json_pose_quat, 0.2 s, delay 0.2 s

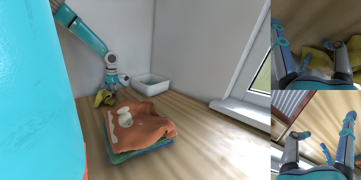R 361 -257 147, 0 1 -100, 3 100 1, 39, tips 0 -26 123, 90 0 114, 0 26 123, -96 0 108. L 324 603 19, -2 10 -99, 6 -99 -11, 46, tips 0 30 123, 96 0 109, 0 -30 123, -96 0 109. Base. Head 55 25. Camera 130 75 288, 52 74 -42, 82 -57 0
{"right": {"position": [0.361, -0.257, 0.147], "rotation": [0.002, -0.014, -1.000, -0.004], "gripper": 0.039, "thumb": [0.000, -0.026, 0.123], "index": [0.090, 0.000, 0.114], "middle": [0.000, 0.026, 0.123], "ring": [-0.096, 0.000, 0.108]}, "left": {"position": [0.324, 0.603, 0.019], "rotation": [0.053, -0.998, -0.031, 0.011], "gripper": 0.046, "thumb": [0.000, 0.030, 0.123], "index": [0.096, 0.000, 0.109], "middle": [0.000, -0.030, 0.123], "ring": [-0.096, 0.000, 0.109]}, "base": [0.000, 0.000, 0.000], "head": [0.958, 0.435]}

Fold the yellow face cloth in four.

{"right": {"index": [0.095, 0.000, 0.110], "ring": [-0.097, 0.000, 0.108]}, "left": {"position": [0.324, 0.605, 0.015], "rotation": [0.050, -0.998, -0.031, 0.007], "middle": [0.000, -0.031, 0.123], "ring": [-0.100, 0.000, 0.103]}}
